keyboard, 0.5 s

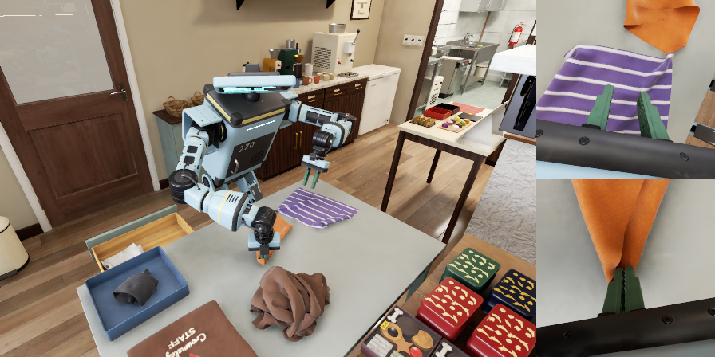R -13 823 798, -1 98 18, 100 0 5, 2. L 186 699 1117, -24 93 -29, -77 0 64, 32. Base. Camera 1649, 0 51 86, 100 0 0

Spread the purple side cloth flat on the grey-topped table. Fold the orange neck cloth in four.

R> d30 w24 q1 B 1 -31 -0.8
